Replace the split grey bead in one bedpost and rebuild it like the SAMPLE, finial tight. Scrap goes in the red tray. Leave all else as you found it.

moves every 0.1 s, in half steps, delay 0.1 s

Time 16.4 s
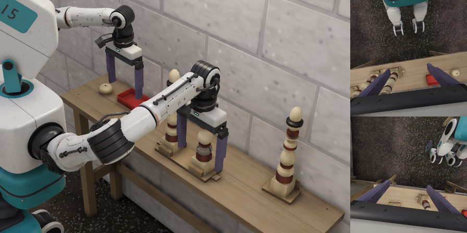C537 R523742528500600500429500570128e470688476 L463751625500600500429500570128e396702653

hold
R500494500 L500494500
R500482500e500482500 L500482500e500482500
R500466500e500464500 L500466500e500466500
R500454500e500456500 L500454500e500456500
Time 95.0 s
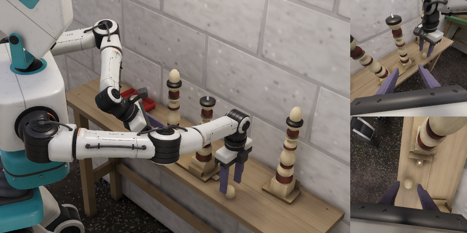C537 R552808567500600500570500572061e498724517 L503770583569569520528500404068e447709643

R500534500
R500520500
hold
hold
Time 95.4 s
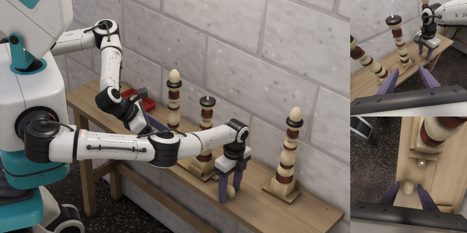C537 R552815567500600500570500572061e498728519 L503770583569569520528500404068e447709643

R500500500500500500462
hold
hold
hold
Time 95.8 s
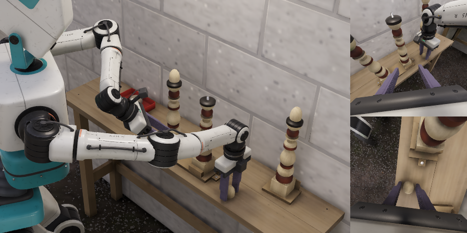C537 R552816567500600500570500572038e498728519 L503770583569569520528500404068e447709643

hold
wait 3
R500484500
R500464500
R498438502500496500500
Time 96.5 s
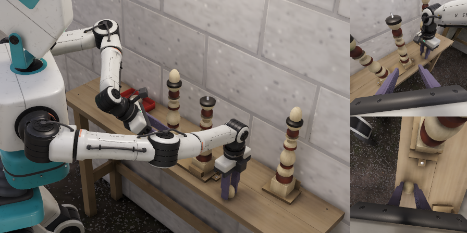C537 R552814567500600500570500572034e498727519 L503770583569569520528500404068e447709643

R494420504498490502500
R495400508498478502500
R491388513500466500500
R489384515500456500500
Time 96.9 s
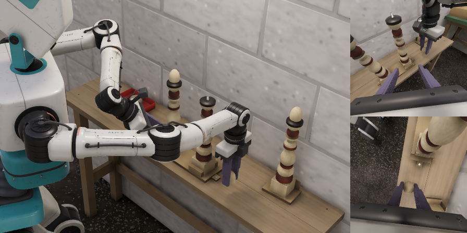C537 R552797568500600500563500578034e499719516 L503770583569569520528500404068e447709643

R489384515500450502500
R491384517500446502500
R491386517498444500500
R488386519498442500500
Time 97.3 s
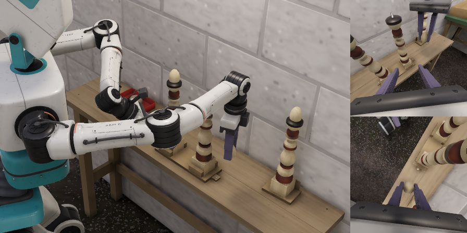C537 R550772571500600500531500595034e498707516 L503770583569569520528500404068e447709643

R486386523500444500500
R481390532500448500500
R475396540498452500500
R465410555498458500500
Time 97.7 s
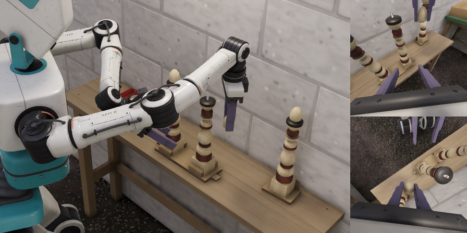C537 R546747577500600500489500599034e495696524 L503770583569569520528500404068e447709643

R454428568500468500500
R448458573500480500500
R452488568
R464510549500498500500
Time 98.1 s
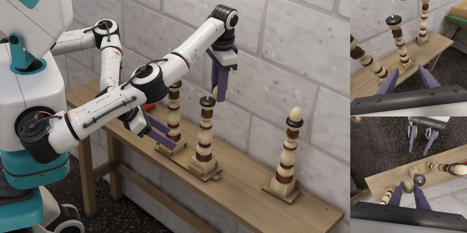C537 R538732589500600500466500594034e488688539 L503770583569569520528500404068e447709643

R478518528
R491514511
hold
R500500502
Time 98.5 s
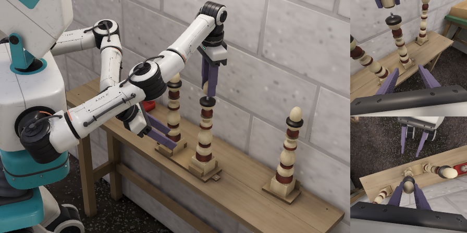C537 R531734598500600500464500593034e487689542 L503770583569569520528500404068e447709643

hold
hold
R500506498500474500500
R500510498500450500500
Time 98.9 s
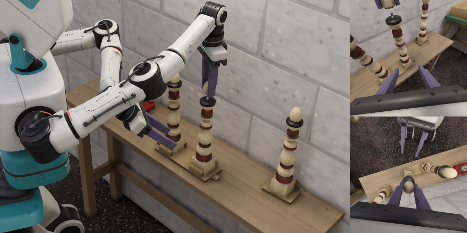C537 R531734598500600500464500593034e487689542 L503770583569569520528500404068e447709643

R502514498500456500500
R502514500500474500500
R500516500
R500514500
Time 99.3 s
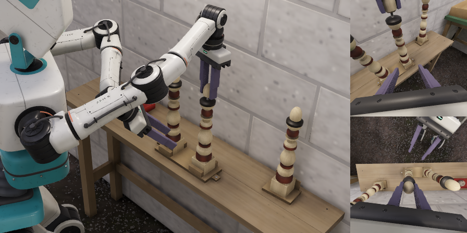C537 R531736598500600500439500579034e488691540 L503770583569569520528500404068e447709643

R500510500
hold
hold
R502502500500548498500
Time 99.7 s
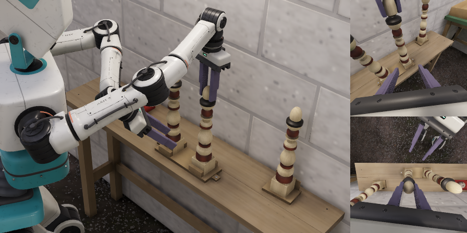C537 R531738598500600500438500578034e489691539 L503770583569569520528500404068e447709643

R502502500500596498500e500492496
R502502500500614500500
R502502500500616500500
R502502500500618500500
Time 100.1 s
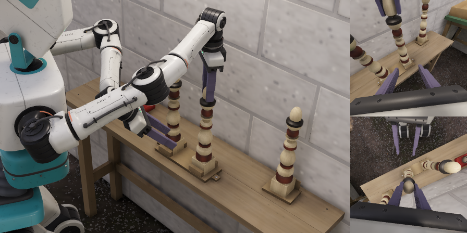C537 R531738598500600500490500599034e489690539 L503770583569569520528500404068e447709643

R502502500500618500500
R502502500500616500500
R502502500500616500500
R502502500500616500500
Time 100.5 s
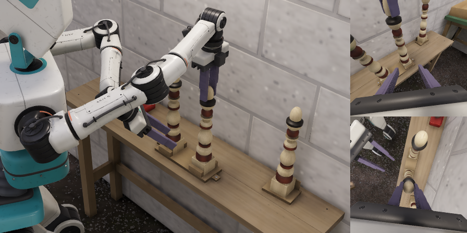C537 R531738598500600500562500578034e489690539 L503770583569569520528500404068e447709643

R502502498500616500500
R502502498500616500500
R500502498500616500500
R500502498500616500500
